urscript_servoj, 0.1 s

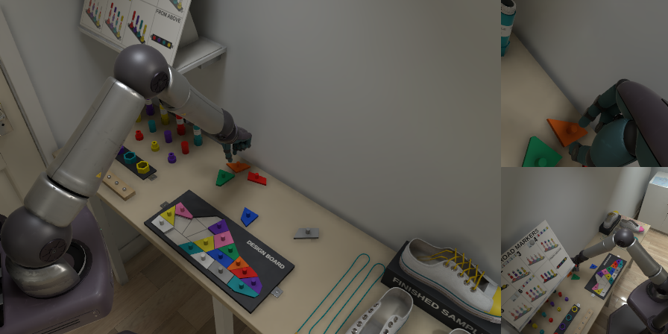R joints -24 53 6 87 49 8 -64, 581 326 76, -1 0 -100, 73 68 -1, 10, tips 15 29 124, 15 65 126, 6 44 74, -10 41 66, -22 39 59. Torso joints 726. Camera 208 -582 955, 31 65 -69, 90 -43 1
servoj([-0.4125, 0.9293, 0.1028, 1.5117, 0.8566, 0.1348, -1.1159])
rq_move(227)
set_thumb([0.015, 0.029, 0.124])
set_index([0.015, 0.065, 0.126])
set_middle([0.006, 0.044, 0.074])
set_ring([-0.010, 0.041, 0.066])
set_little([-0.022, 0.039, 0.059])
set_torso([0.726])

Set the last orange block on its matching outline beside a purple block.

servoj([-0.4677, 1.0216, 0.0374, 1.4068, 0.9207, 0.1305, -1.1093])
rq_move(229)
set_thumb([0.015, 0.028, 0.124])
set_ring([-0.010, 0.040, 0.065])
set_torso([0.727])
